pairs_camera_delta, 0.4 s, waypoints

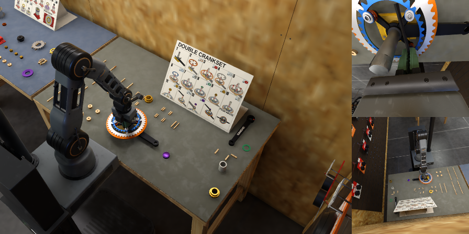R -224 27 1492, 1 63 78, 87 37 -31, 4. Base. Camera 1273, 0 -63 -78

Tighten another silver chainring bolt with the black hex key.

position x=+2 y=+3 z=+1 rotation rx=+0.3 ry=+11.5 rz=+14.2 grip=-4 | base forward=+0 left=+0 turn_left=+0.0
